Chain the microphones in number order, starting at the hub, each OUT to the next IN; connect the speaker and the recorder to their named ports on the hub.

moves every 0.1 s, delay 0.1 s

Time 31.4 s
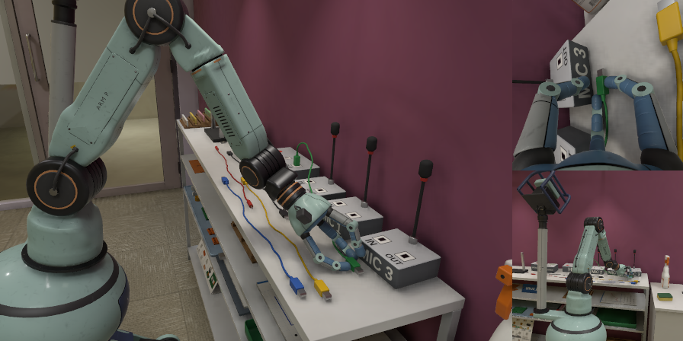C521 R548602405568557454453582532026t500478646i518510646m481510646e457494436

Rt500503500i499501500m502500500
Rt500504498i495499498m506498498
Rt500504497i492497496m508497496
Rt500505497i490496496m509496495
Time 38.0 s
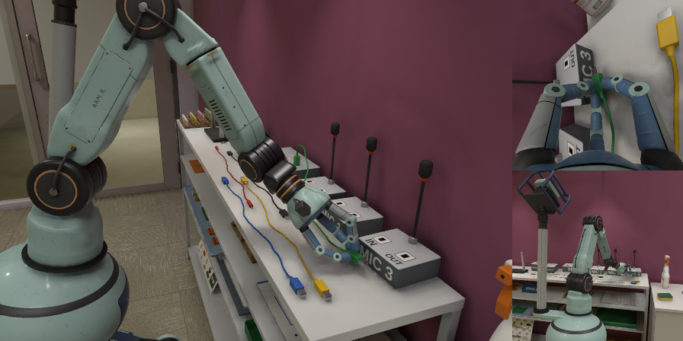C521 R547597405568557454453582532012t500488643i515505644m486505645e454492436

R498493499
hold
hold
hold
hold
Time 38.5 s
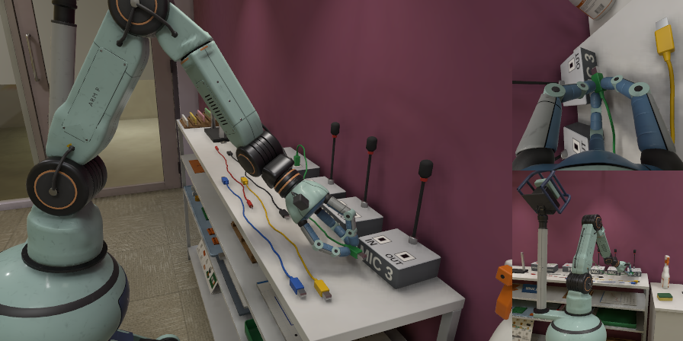C521 R546595405568557454453582532012t500488643i515505644m486505645e451490436

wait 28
R500489505500506501500t500501500i489497496m510498496
R501479511499512501500t500504499i487496494m513496494
R500475516501515503500t500504498i486496493m513496493
R500477517505516505500
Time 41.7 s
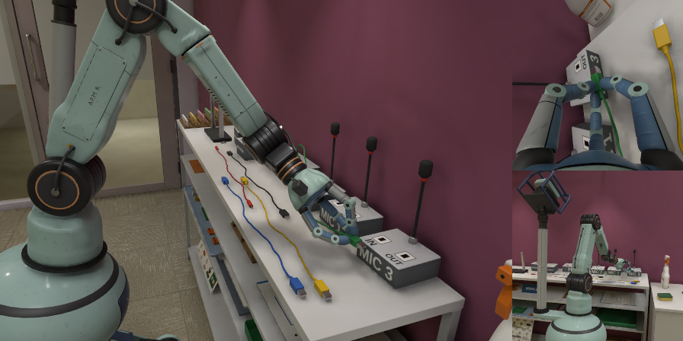C521 R546589407562558446456582537010t500490642i514504645m486504644e449489437

R499479518508515507500i486496493
R498483518510513508500t500501499
R498486518513511508500
R498489517515509508500
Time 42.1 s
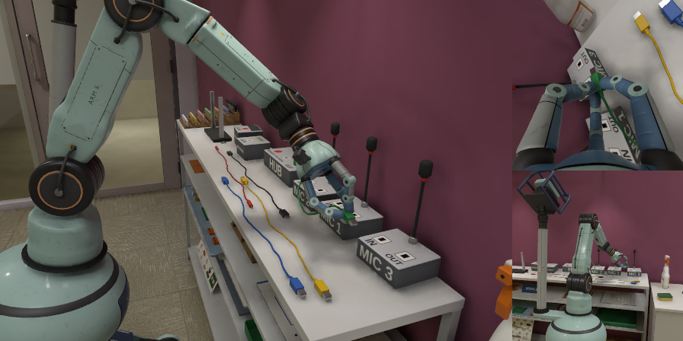C521 R545581415543570444458571556009t500491642i514504644m486504644e447488439

R498491516516507508500t500501500
R498493515516506508500
R498494515516505508500m513498494
R498495515517503508500i486497493
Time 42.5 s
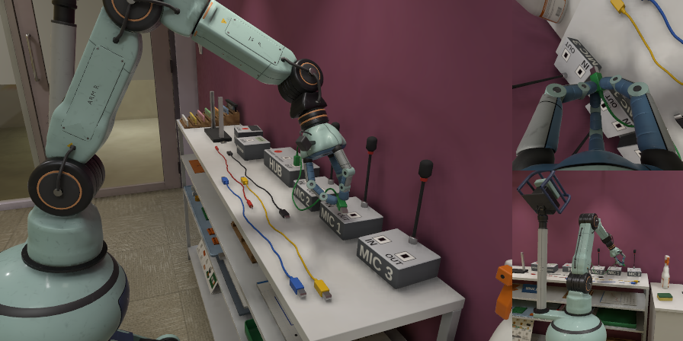C521 R544577423529586459457550575009t500490642i514504644m486503644e447488439

R498496514518502507500
R498497513518501507500
R499497513518500506500
R499497513519500505500
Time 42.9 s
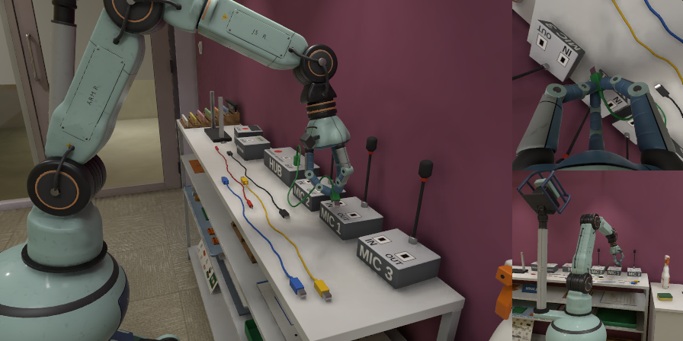C521 R542576430518597482455524586009t500490642i514504644m486503644e448489437

R499498512519499504500
R500499512519499503500
R500500512519498503500
R501500512518498502500
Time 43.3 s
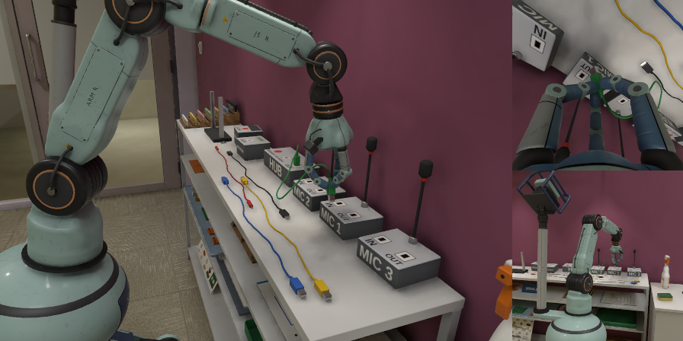C521 R542575436513599510453497588009t500490642i514504644m486503644e450490434

R502501511519498502500
R502502510519499501500
R503504509519499500500
R504505510519499500500
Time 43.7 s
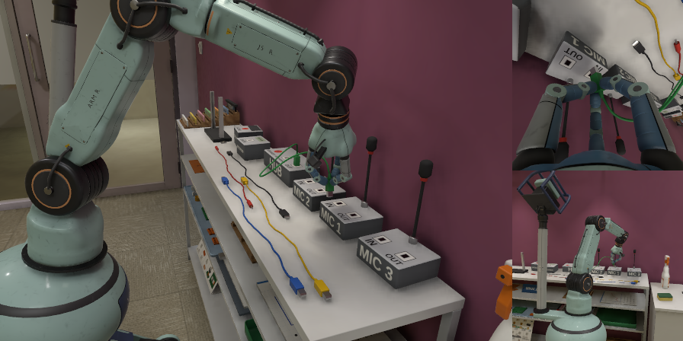C521 R543576442511592538451472583009t500490642i514504644m486503644e454492431

R505506509519500499500
R506506508518500498500m513499494
R508506508516500498500
R511507509513501498500
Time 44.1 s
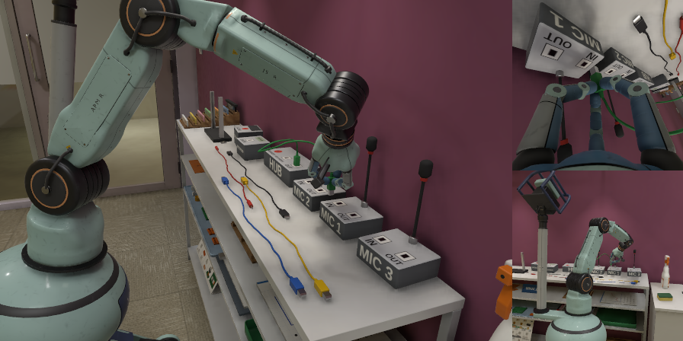C521 R545578446512578561449452572009t500490642i514504644m487504644e459495427

R513506508507501499500
R513505506
R509503504
R504501502
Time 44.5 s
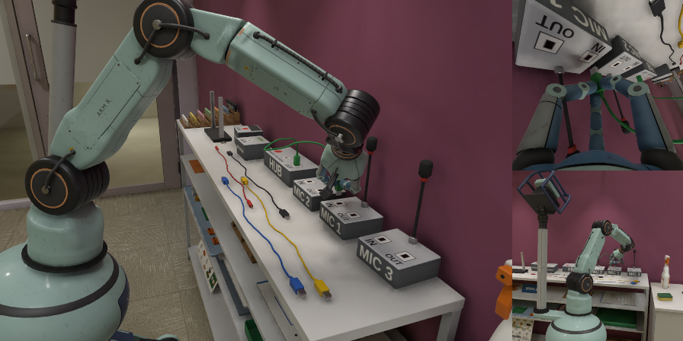C521 R551580449514572568449446567009t500490642i514504644m487504644e465500425

hold
R501500500i485498493
hold
hold
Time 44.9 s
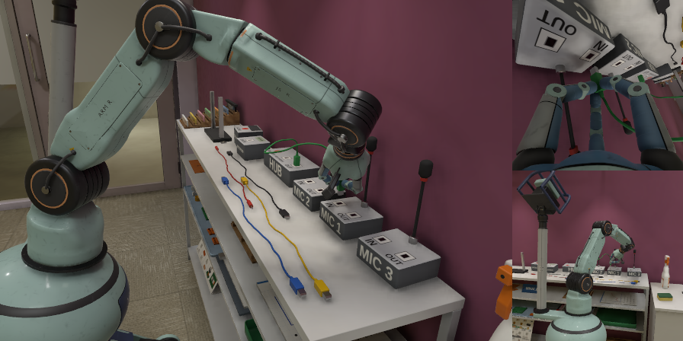C521 R552580450514572568449446568009t500490642i514504644m487504644e465500425

hold
hold
hold
hold
R500506498497498502500
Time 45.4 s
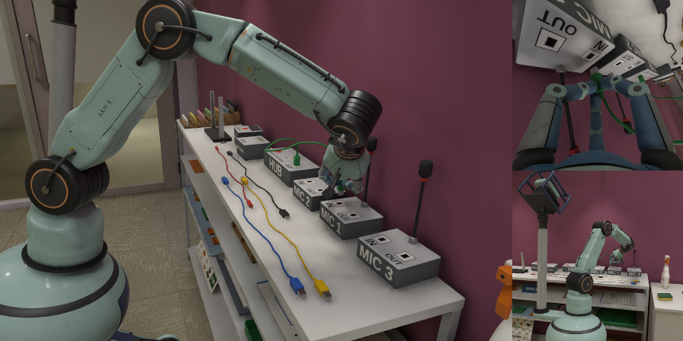C521 R552580450514572568449446568009t500490642i514504644m487504644e466500425

R500512496495497504500
R500512497496498504500
R500508499
R500506500
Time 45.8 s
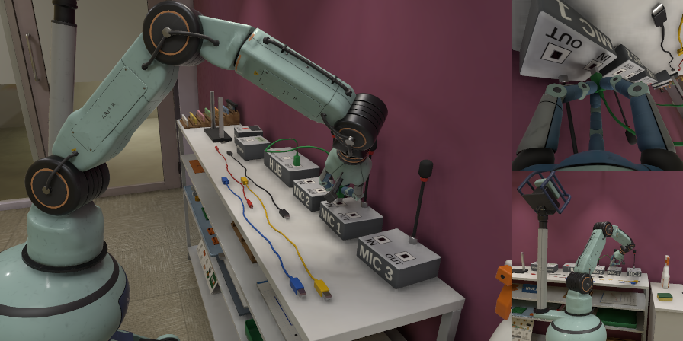C521 R551584449508576564450447569009t500490642i514504644m487504644e468502425

R500506500
R500507500m514499494
R500508500i487496493
R499508500t500501499i489494494m515496493
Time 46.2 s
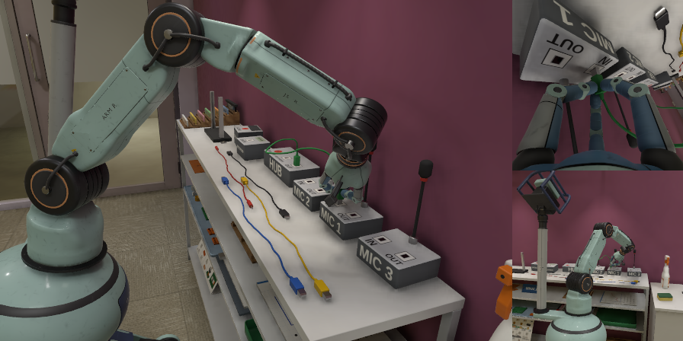C521 R552586449509576564450448569010t500491642i512507644m484505645e469503425

Rm516495493
hold
hold
hold
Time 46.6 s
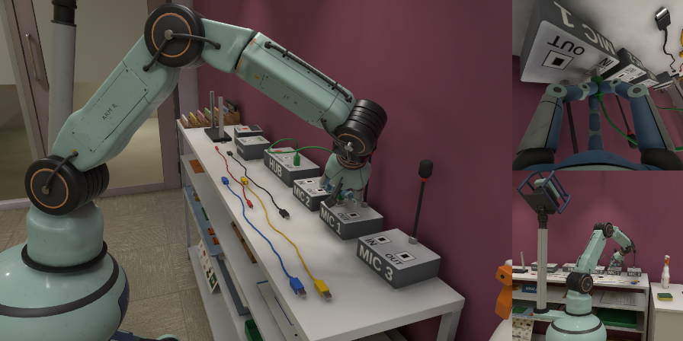C521 R552586448509576565450448569010t500492641i509506643m481504645e469503425

R499505500
hold
hold
hold
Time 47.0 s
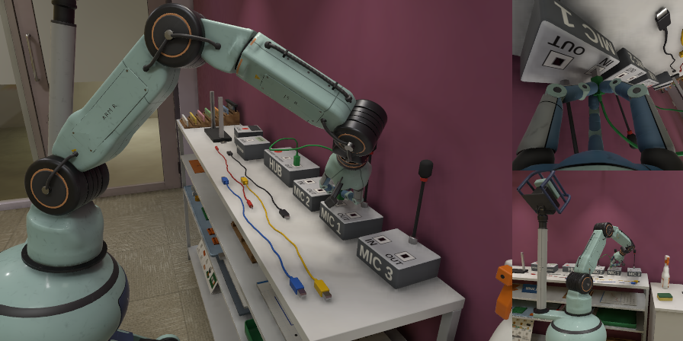C521 R552586448509576565450447569010t500492641i509506643m481504645e469503425

hold
hold
hold
hold
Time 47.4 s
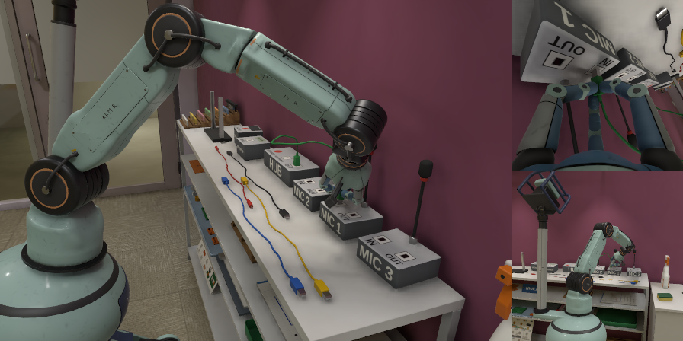C521 R552586448509576565450447569010t500492641i509506643m481504645e469503425

hold
R499502500
R499499500
R499497500m518498493
R499496501i490496495
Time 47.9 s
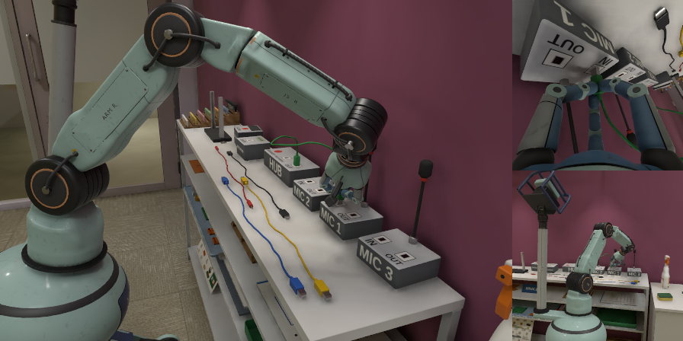C521 R552586448509576564450447569009t500491641i511505643m483503645e469503425

R500497500i489497494m515499494
R500499500t500502500i489496495m515497494
hold
hold
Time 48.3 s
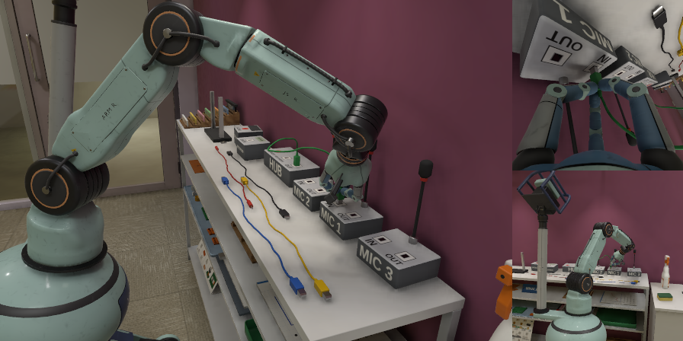C521 R551585448509576564450448569007t500492642i511503644m486502644e468503425

hold
Rt500502499i488497494
Rm514498493
hold
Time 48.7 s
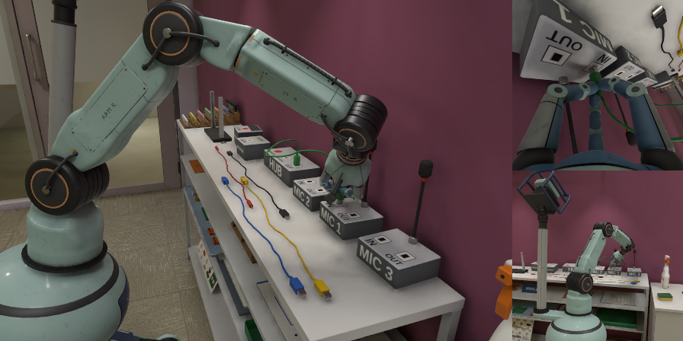C521 R551585448509576564450448569006t500492642i512503644m486502645e468503425

hold
hold
hold
hold
R500502500
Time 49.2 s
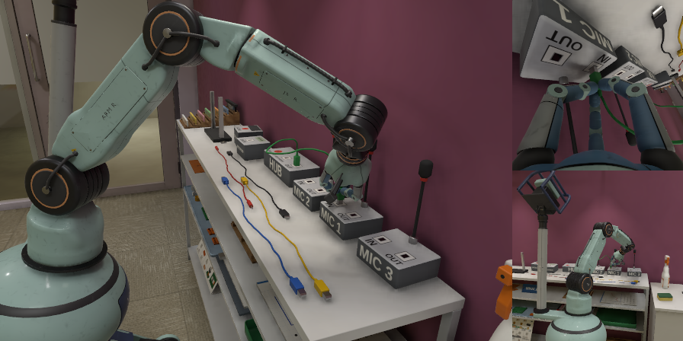C521 R551585448509576564450448569006t500492642i512503644m486502645e468503425

R500504500
R500505500
R500506500
hold
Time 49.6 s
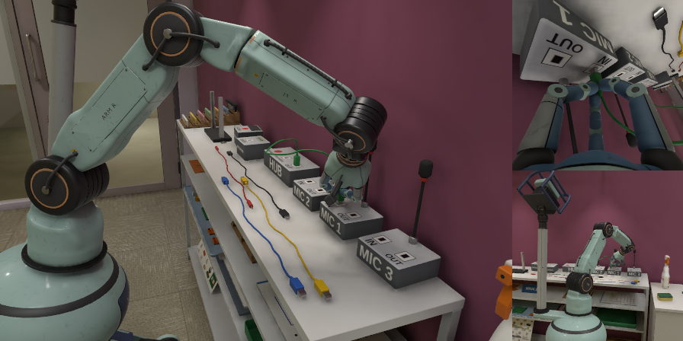C521 R551586448509576564450448569006t500492642i511504644m486502645e469503425

Ri489496494
Rm515497492
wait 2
Rt500498501i493498496m511499495
R500501500i495499498m507500497
R500500500t500499500i498500499m503500499
Ri501500500m499500500
Rt500498500i503502500m497501500
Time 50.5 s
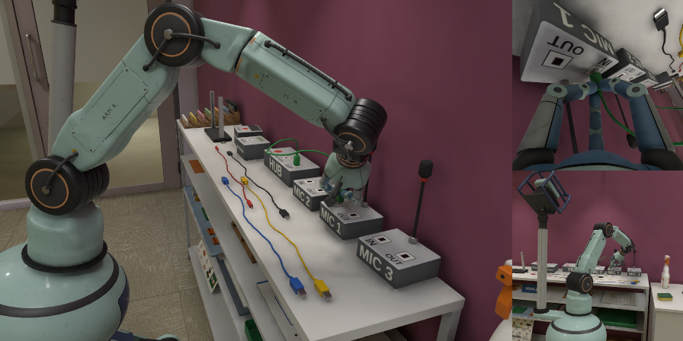C521 R551586448509576564450448569008t500491642i511504644m486503645e469503425

Rt500497500i503502500m496502500
Rm497502500
Rt500497501i502502501m498502501
Rt500494503i503503502m499504501
Rt500493503i504504502m499505501
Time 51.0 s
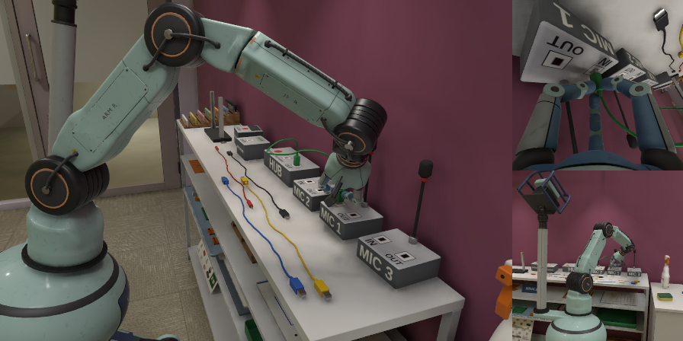C521 R551586448509576564450448569015t500488642i515506644m482505645e469503425

Rt500493503m499505501
R500499500
Rt500497501i501502501
R500499500499501500500
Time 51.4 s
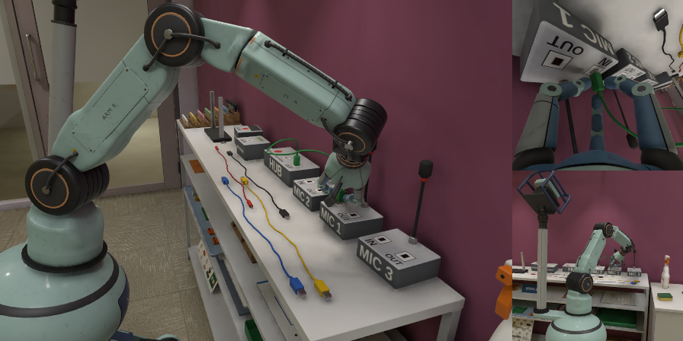C521 R551586448509576564450448569025t500480646i518510646m481510646e469503425

R500498501496505502500
R499497502493508503500
R499497502491511504500
R500497502490512505500
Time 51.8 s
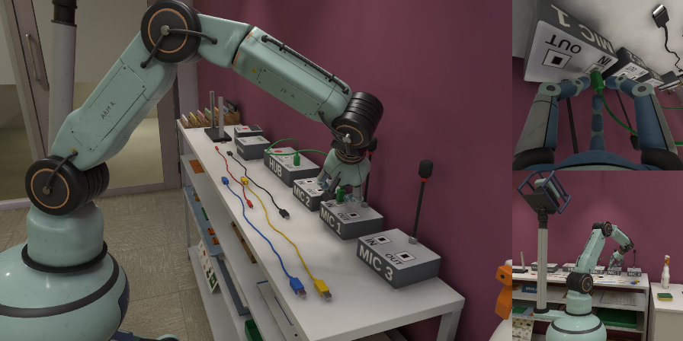C521 R551585449511580559456450575027t500478646i519511647m481510646e466501427

R500497502489512505500
R500497503489512505500
R500497503490512505500
R500497502490512505500
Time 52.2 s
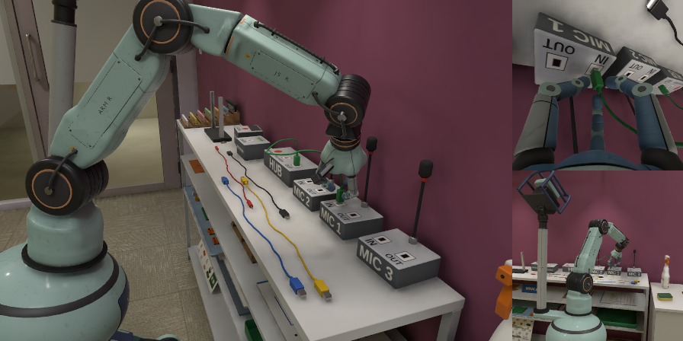C521 R551584449514589544474460588027t500478646i519511647m481510646e462498431

R500498502489512505500
R500497502489512505500
R500497503489513505500
R500497503490513505500
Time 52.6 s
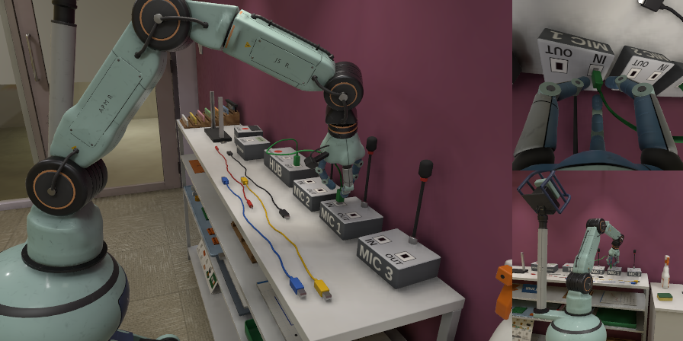C521 R551583449513595527494474596027t500478646i519511647m481510646e461497434

R500497502490512505500
R500498502490512505500
R500499502491510504500
R500499502493508503500
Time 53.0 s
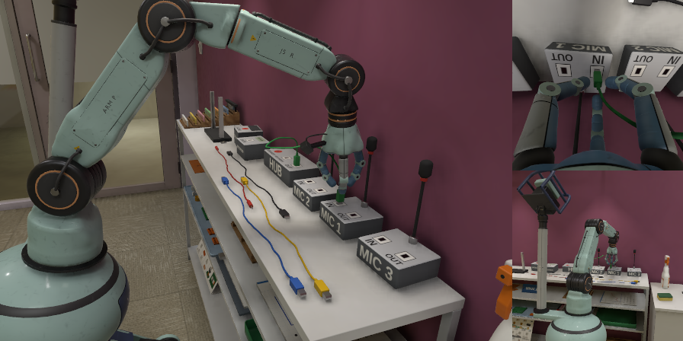C521 R551582450509599510514489598027t500478646i519511647m481510646e462498438

R500499501496505502500
R500500500498502501500
hold
hold
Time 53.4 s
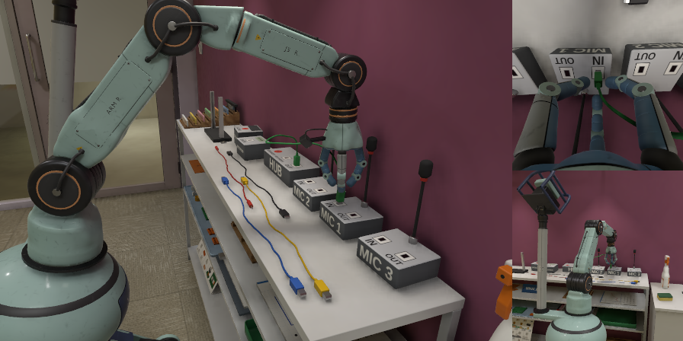C521 R551582450507600502522497597027t500478646i519511647m481510646e463499440

hold
hold
hold
R502500501t500504500i496497500m504498500
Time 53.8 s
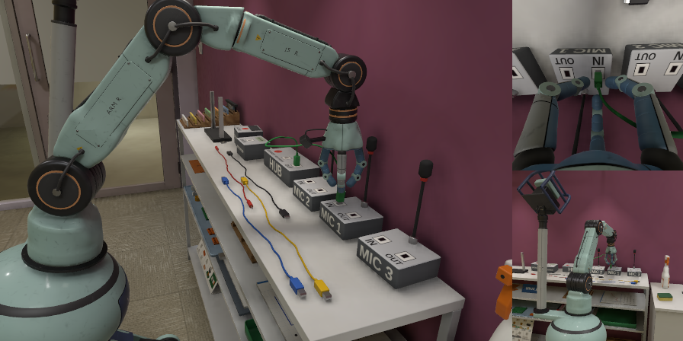C521 R551582450507600502522497597027t500478646i519511647m481510646e463499440

R503500502
Rt500504500i496497500m504498500
Rt500504500i495497500m504498500
Rt500504500m504498500
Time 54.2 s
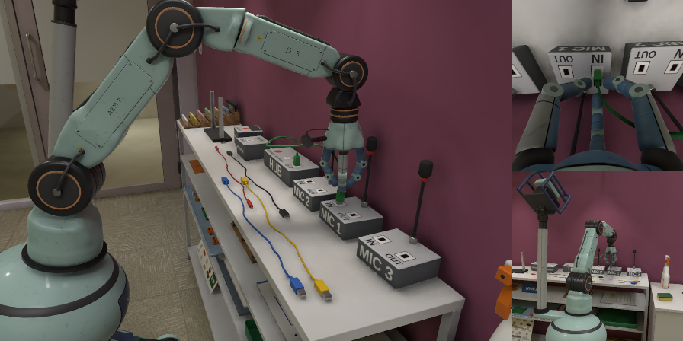C521 R552582450507600502522497597019t500482646i515509647m484509646e464500440

R500500500t500504500i495497500m504498500
Rt500504500i495497499m504498500
Rt500504500i495497499m504498500
R499500500t500504500i495497500m504498500
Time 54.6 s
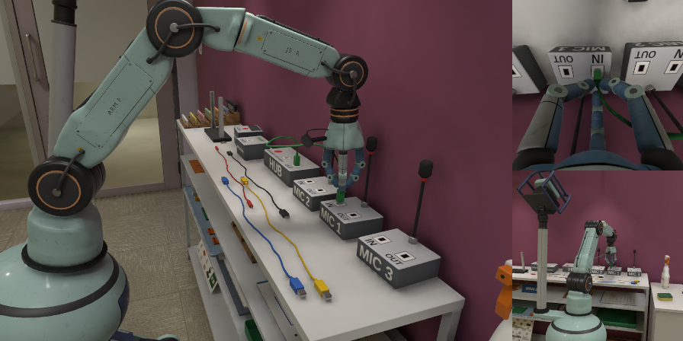C521 R552582450507600502522497597009t500487646i510506647m489506646e464500440

R498501499t500504500m504498500
R498504499t500499500i495497500m504498500
R499509499t500503498i495497497m505497497
R500513500t500511494i486491490m514492491
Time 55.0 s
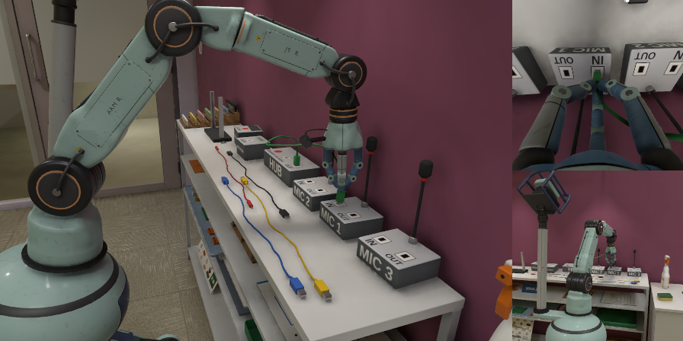C521 R551582450507600502522497597002t500490647i507504648m491505647e463499440

R500516500t500519490i480488484m523487483
R500518500t500521488i479488484m524486482
R501521501
R502521501t500521488
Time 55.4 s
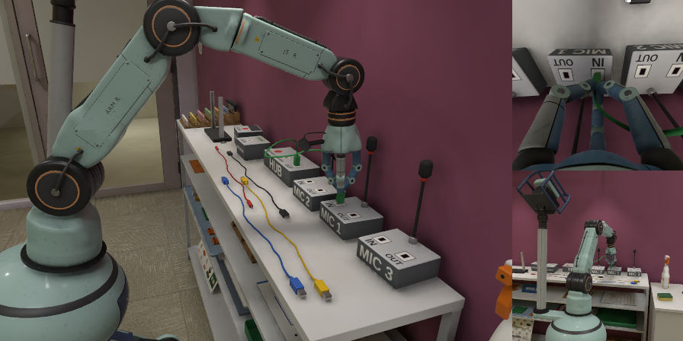C521 R551584450508600502522497597000t500489647i503501644m495505645e463499440

hold
hold
hold
hold
hold
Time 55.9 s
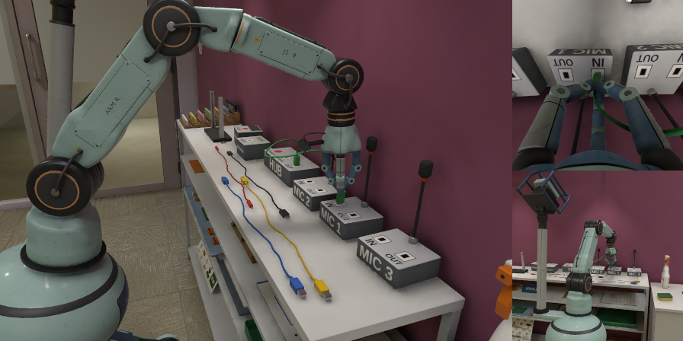C521 R551584450508600501522497597000t500489646i503502644m495505645e464499440

hold
hold
hold
hold
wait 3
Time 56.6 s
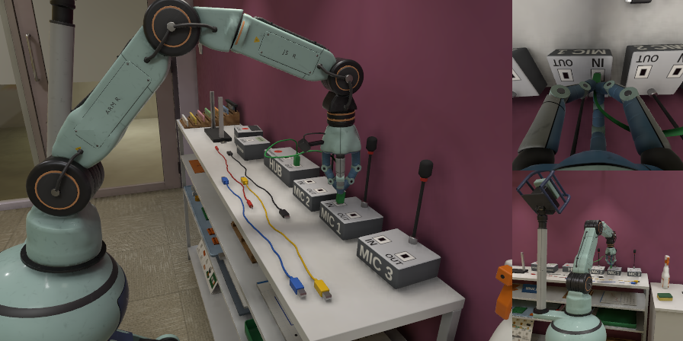C521 R551584450508600501522497597000t500489646i503502644m495505645e464499440

hold
R502514500t500519490i482489487m518487487
R502509500t500515493i487492491m514490491
R502504500t500512495i490494494m510492494
R501499500t500510495i492495495m508492495
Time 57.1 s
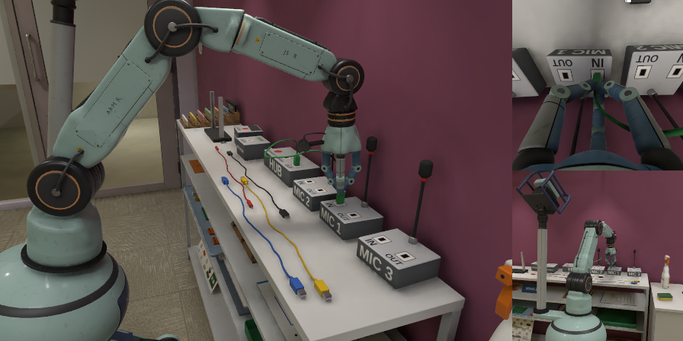C521 R551584450507600501522497597000t500489647i503502644m495506645e464499440

R501498500t500505497i497498498m503495497
R502497499t500496499i507504501m493500500
Rt500490499i514508501m486504501
R501497499t500489500i515508501m485505501
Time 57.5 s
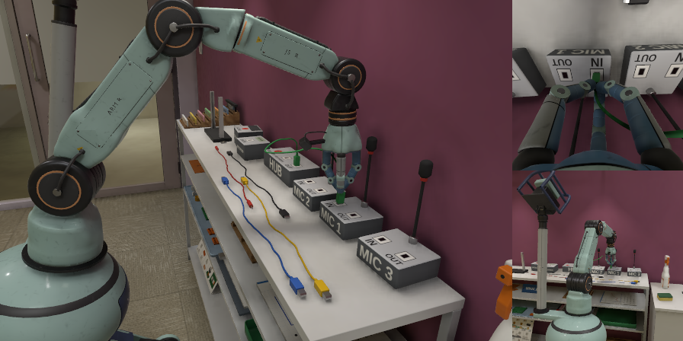C521 R551583451506600502522497597001t500488647i505503645m495507645e464499440

R500497500i511506501m490505501
R500497500i505503501
Rt500499500
Rt500501500
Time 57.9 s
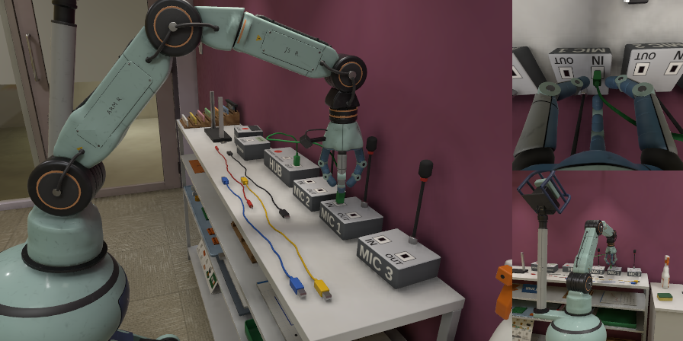C521 R551582450507600502522497597028t500478647i519511646m481511646e463499440

Rt500501500
hold
Rm501500500
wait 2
R500501500t500505500i495497500m503498500
R500502500
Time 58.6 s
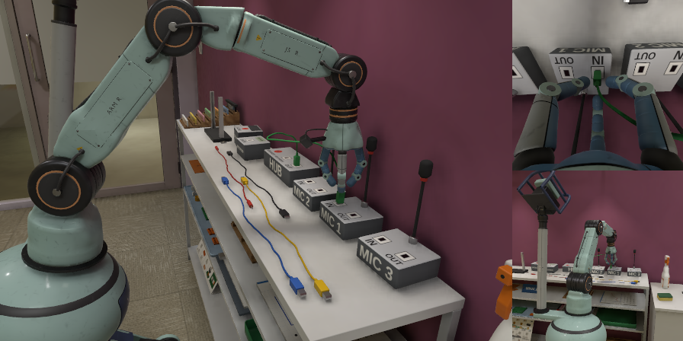C521 R551582450507600502522497597028t500478646i519511647m481511646e463499440

R500502500t500505500i495497500m503498500
Rt500505500i495497500m504498500
Rt500505500i495497500m504498500
Rt500505500i495497499m504498500
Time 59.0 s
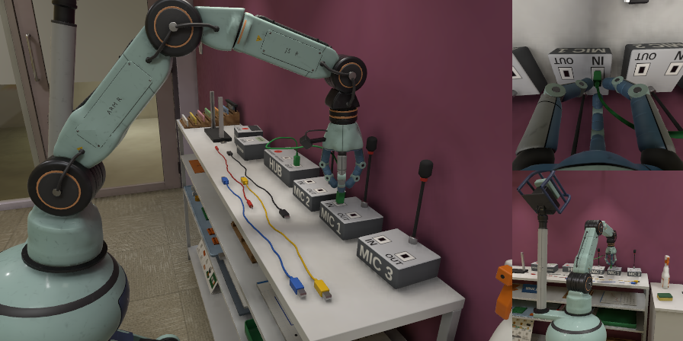C521 R551582450507600502522497597017t500484647i514508647m484509646e464499440

Rt500505500i495497499m504497500
Rt500505500i495497500m504497500
Rt500505500m504497500
R499501500t500500499i496497500m504498500
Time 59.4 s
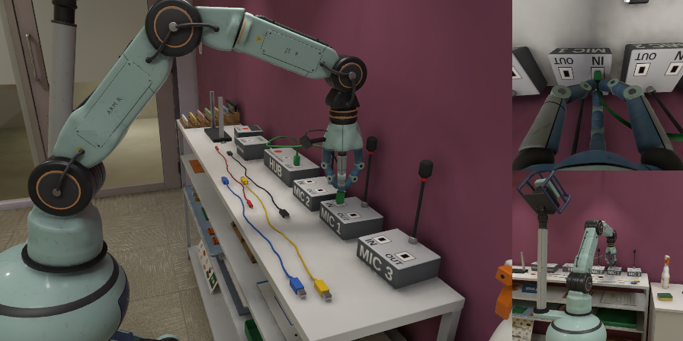C521 R551583450507600502522497597005t500490647i508505647m489506647e464499440

R499506501t500499499i495497499m504498500
R500511501i495496499m504497500
R500514500t500504498i495497497m505497497
R500516499t500509496i492496495m510494494
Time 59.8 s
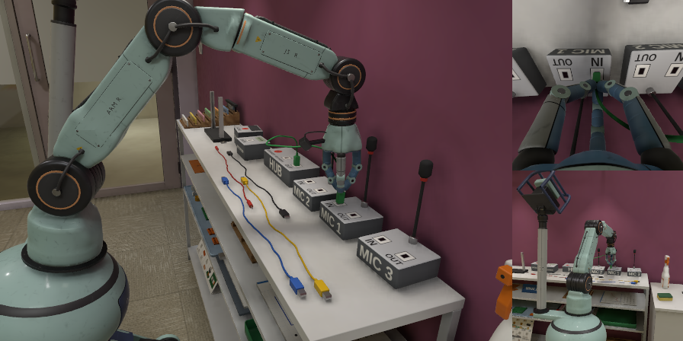C521 R551584451507600502522496597002t500489647i504503646m491505648e464499440

R501520498t500510496i493496496m511494493
R502522499t500511496i491494495m512492493
Rt500511495i490493494m513491492
R503522499t500511495m514490491
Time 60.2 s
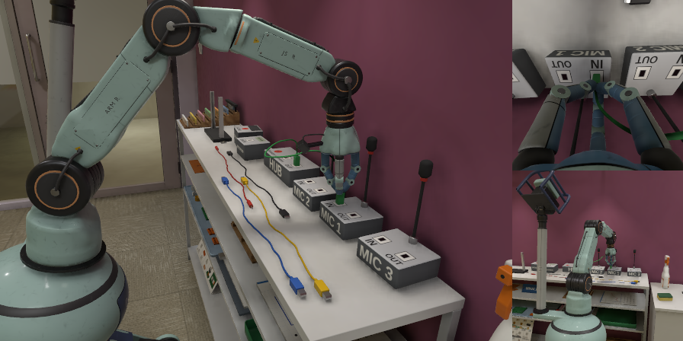C521 R550585450508600502522496597001t500490646i503503645m491507647e463499440

Rt500512494i489492493m515490490
Rt500513494i487491492m516489489
R503522500t500513493i487491491m517488488
Rt500514493i486490491m518487488
Rt500515492i485489490m519487487
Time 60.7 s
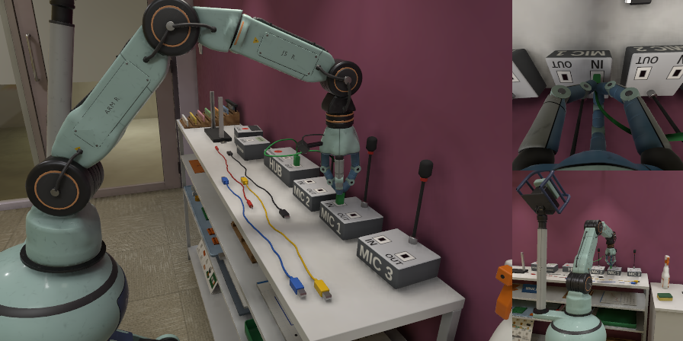C521 R550585450508600501522497597001t500490646i503504644m491507647e463499440

R503519500t500516492i484489489m520486486
R503514500t500517491i483488488m521486485
R503508500t500514492i486490490m519487487
R503502500t500503497i498497497m507494494
R503500500t500491500i512505501m494502499
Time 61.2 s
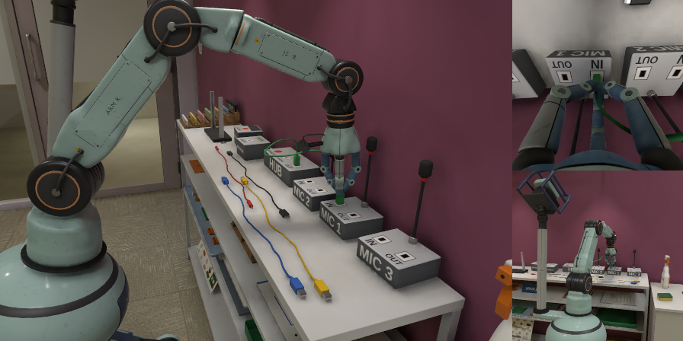C521 R550585450507600501522497597001t500490646i503503644m491507647e463499440

R502499499t500488500i516508502m489505500
Rt500487501i517510502m487506501
R500498500t500493501i511506502m492504501
R498494496t500499501i503502501m498501501
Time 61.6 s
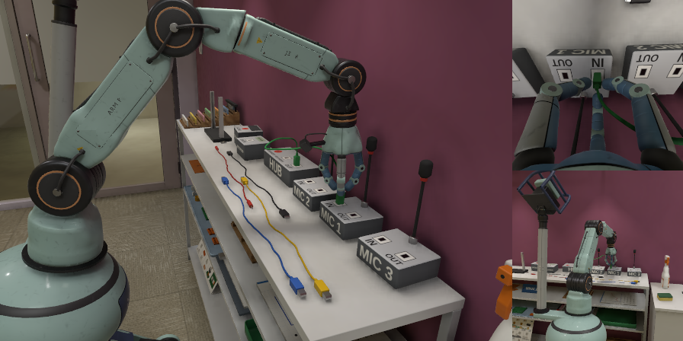C521 R551584450507600502522497597024t500479646i517510646m483510646e464499440

R494487489
R490479481i498499500
R487472475
R486473474497498499500
